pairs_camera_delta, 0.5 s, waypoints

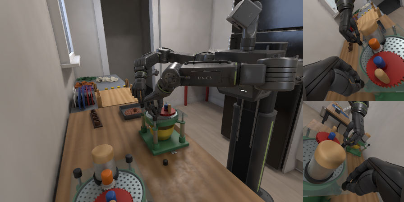R -47 1 852, 4 96 27, -19 27 -94, 2, tips 13 31 105, 20 45 106, 5 46 106, -8 34 55, -18 33 50. L 15 53 705, 4 94 34, 78 18 -60, 6, tips 13 -29 104, 20 -46 106, 6 -49 105, -8 -34 55, -18 -33 50. Base. Camera 480, -5 -94 -34

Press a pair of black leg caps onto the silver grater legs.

R: position x=-4 y=+19 z=+5 grip=-2 thumb thumb_x=+1 thumb_y=+10 thumb_z=-3 index index_x=-2 index_y=-7 index_z=-2 middle middle_x=+0 middle_y=-5 middle_z=-3 ring ring_x=+0 ring_y=+0 ring_z=-2 little little_x=+0 little_y=+0 little_z=-2 | L: position x=-3 y=+18 z=+5 grip=-6 thumb thumb_x=+0 thumb_y=-5 thumb_z=+0 index index_x=+0 index_y=+4 index_z=-1 middle middle_x=+0 middle_y=+5 middle_z=+0 ring ring_x=+0 ring_y=+0 ring_z=+0 little little_x=+1 little_y=+0 little_z=+0
